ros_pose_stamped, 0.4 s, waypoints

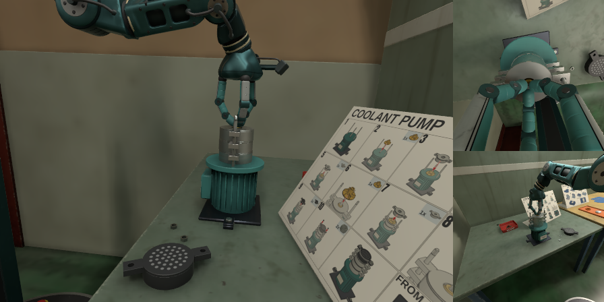R 597 14 219, 0 0 -100, -71 -71 0, 4, tips 0 -11 152, 9 5 150, -8 5 150. Base. Camera 580 -582 287, -1 97 -23, 100 2 5
pose: {position: {x: 0.5972, y: 0.0140, z: 0.2191}, orientation: {x: -0.924, y: 0.383, z: 0.000, w: 0.001}}
gripper: {position: 0.0038}
thumb: {thumb_x: 0.0000, thumb_y: -0.0109, thumb_z: 0.1516}
index: {index_x: 0.0088, index_y: 0.0051, index_z: 0.1505}
middle: {middle_x: -0.0082, middle_y: 0.0047, middle_z: 0.1502}
base: {forward: 0.0000, left: 0.0000, turn_left: 0.000}

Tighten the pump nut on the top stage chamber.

pose: {position: {x: 0.5966, y: 0.0145, z: 0.2169}, orientation: {x: -0.765, y: 0.645, z: 0.000, w: 0.003}}
gripper: {position: 0.0164}
thumb: {thumb_x: 0.0000, thumb_y: 0.0111, thumb_z: 0.1376}
index: {index_x: -0.0168, index_y: -0.0098, index_z: 0.1295}
middle: {middle_x: 0.0167, middle_y: -0.0098, middle_z: 0.1297}
base: {forward: 0.0001, left: 0.0000, turn_left: 0.000}
